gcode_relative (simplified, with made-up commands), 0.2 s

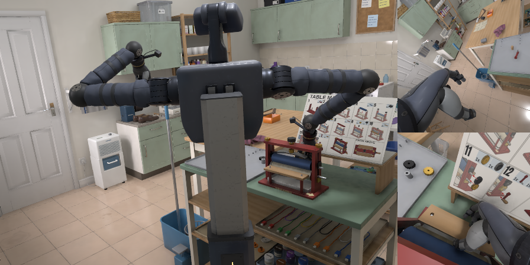R 365 -374 111, -8 46 -88, 65 -64 -40, 39, tips 15 9 125, 15 82 125, 6 43 71, -10 40 62, -21 40 55. L 411 345 512, 0 1 -100, -100 0 0, 75, tips 15 -2 125, 24 -92 125, 6 -92 126, -10 -40 66, -21 -40 59. Base. Camera -1141 20 701, 96 6 -26, 4 -100 -8

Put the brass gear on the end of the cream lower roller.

T1 G91 G1 X0.5 Y-0.8 Z5.4 A0.0 B0.0 C0.0 S37.6
T1 M100 (thumb) -0.1 0.9 0.0
T1 M100 (ring) 0.1 -0.2 1.4
T1 M100 (little) -0.4 -0.1 1.1
T2 G91 G1 X0.0 Y0.0 Z0.0 A0.0 B0.0 C0.0 S75.4
